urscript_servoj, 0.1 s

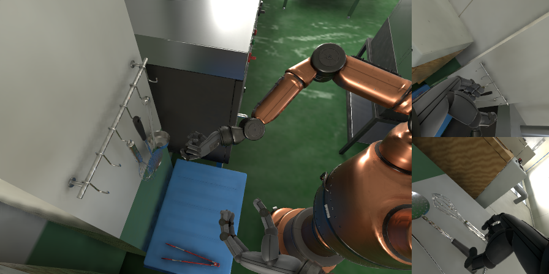R joints 23 76 49 87 -23 -33 -134, 709 8 1458, 98 -13 -13, 14 99 8, 28, tips 13 12 91, 13 67 91, 6 37 62, -9 33 56. L joints 97 5 80 108 71 36 9, 519 252 1747, 48 -87 9, -77 -37 53, 46, tips 12 -10 104, 18 -68 105, 3 -68 105, -11 -69 102. Torso joints 588. Camera 551 364 2175, 12 -48 -87, -97 -23 0
servoj([0.4081, 1.3183, 0.8511, 1.5142, -0.4093, -0.5733, -2.3444]) # right
rq_move(168) # right
set_thumb([0.013, 0.012, 0.091]) # right
set_index([0.013, 0.067, 0.091]) # right
set_middle([0.006, 0.037, 0.062]) # right
set_ring([-0.009, 0.033, 0.056]) # right
servoj([1.6919, 0.0865, 1.3933, 1.8916, 1.2452, 0.6320, 0.1652]) # left
rq_move(110) # left
set_thumb([0.012, -0.010, 0.104]) # left
set_index([0.018, -0.068, 0.105]) # left
set_middle([0.003, -0.068, 0.105]) # left
set_ring([-0.011, -0.069, 0.102]) # left
set_torso([0.588])

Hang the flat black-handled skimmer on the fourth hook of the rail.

servoj([0.4642, 1.2738, 0.8521, 1.6714, -0.3861, -0.6573, -2.3775]) # right
rq_move(167) # right
set_index([0.013, 0.068, 0.092]) # right
set_ring([-0.009, 0.034, 0.056]) # right
servoj([1.6862, 0.0923, 1.3908, 1.8905, 1.2395, 0.6265, 0.1675]) # left
rq_move(111) # left
set_thumb([0.013, -0.010, 0.104]) # left
set_index([0.018, -0.069, 0.105]) # left
